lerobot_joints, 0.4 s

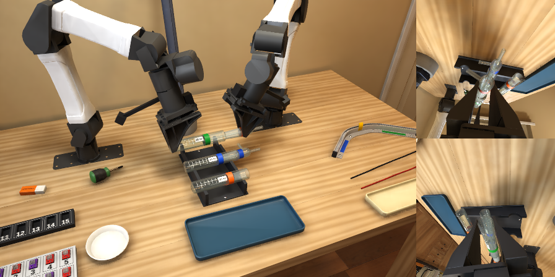R joints 62 -8 116 53 96 -34, 228 -77 108, 24 23 -94, -96 -5 -26, 30. L joints 39 -23 128 53 69 -43, 217 128 104, 4 -50 -86, 100 7 1, 25. Camera 895 -179 617, -77 23 -59, 29 96 -1
{"right_j1.pos": 61.8, "right_j2.pos": -8.5, "right_j3.pos": 116.5, "right_j4.pos": 53.1, "right_j5.pos": 95.9, "right_j6.pos": -34.1, "right_grip.pos": 40, "left_j1.pos": 39.2, "left_j2.pos": -23.0, "left_j3.pos": 128.3, "left_j4.pos": 52.8, "left_j5.pos": 68.7, "left_j6.pos": -42.7, "left_grip.pos": 33}

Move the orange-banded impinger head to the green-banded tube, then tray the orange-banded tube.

{"right_j1.pos": 61.8, "right_j2.pos": -8.5, "right_j3.pos": 116.5, "right_j4.pos": 53.1, "right_j5.pos": 95.9, "right_j6.pos": -34.1, "right_grip.pos": 27, "left_j1.pos": 44.2, "left_j2.pos": -19.4, "left_j3.pos": 126.0, "left_j4.pos": 49.4, "left_j5.pos": 70.7, "left_j6.pos": -37.9, "left_grip.pos": 20}
